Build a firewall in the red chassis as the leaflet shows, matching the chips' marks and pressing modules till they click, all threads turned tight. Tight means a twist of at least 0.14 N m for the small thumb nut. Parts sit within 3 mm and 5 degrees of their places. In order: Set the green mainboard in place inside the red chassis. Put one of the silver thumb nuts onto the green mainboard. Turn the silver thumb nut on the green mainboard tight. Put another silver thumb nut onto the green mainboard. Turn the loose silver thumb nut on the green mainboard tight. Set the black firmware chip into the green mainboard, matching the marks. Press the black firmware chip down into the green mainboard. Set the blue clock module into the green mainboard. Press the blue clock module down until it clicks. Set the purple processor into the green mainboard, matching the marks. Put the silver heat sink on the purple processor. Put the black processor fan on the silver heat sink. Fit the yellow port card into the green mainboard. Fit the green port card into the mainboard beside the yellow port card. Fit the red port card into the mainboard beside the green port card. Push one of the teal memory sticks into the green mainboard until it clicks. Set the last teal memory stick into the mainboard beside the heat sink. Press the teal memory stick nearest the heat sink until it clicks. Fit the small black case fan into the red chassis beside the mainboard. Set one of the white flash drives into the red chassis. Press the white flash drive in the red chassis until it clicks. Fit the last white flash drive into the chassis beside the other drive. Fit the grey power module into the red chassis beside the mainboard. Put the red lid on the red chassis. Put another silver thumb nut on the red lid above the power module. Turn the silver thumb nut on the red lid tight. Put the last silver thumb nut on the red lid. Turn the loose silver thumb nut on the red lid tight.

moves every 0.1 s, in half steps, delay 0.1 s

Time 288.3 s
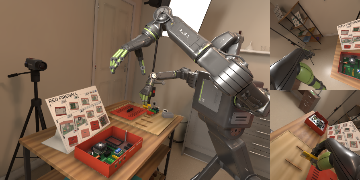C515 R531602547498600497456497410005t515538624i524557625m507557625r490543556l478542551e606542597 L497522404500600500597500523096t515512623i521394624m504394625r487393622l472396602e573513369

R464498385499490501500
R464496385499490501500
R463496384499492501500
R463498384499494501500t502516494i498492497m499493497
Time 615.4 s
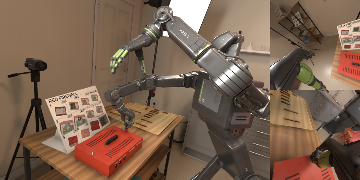C515 R501614474500600499598500519000t514541625i523547625m506550624r490541563l478540557e530554517 L498522404500600500597500523096t515512623i521394624m504394625r487393622l472396602e573514369

R499510507500618500500m500497499r500501498l501500498
R502510507500620500500r500500497
R503510508500620500500t502509497e529510622
R505510507500620500500i500501500m500498500r500500499
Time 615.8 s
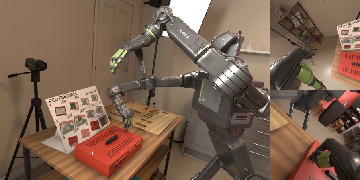C515 R500614475499600499579500438000t513541625i523546624m506550624r490541561l479540555e534557541 L498522404500600500597500523096t515512623i521394624m504394625r487393622l472396602e573514369

R505510507500620500500t502508498
R506510505499608499500t503515495i499498499m500496498r500501498l500501498
R507510504499592499500i499497499
R509508502499582499500t502508498i500501500m500499500r500501497e523480543
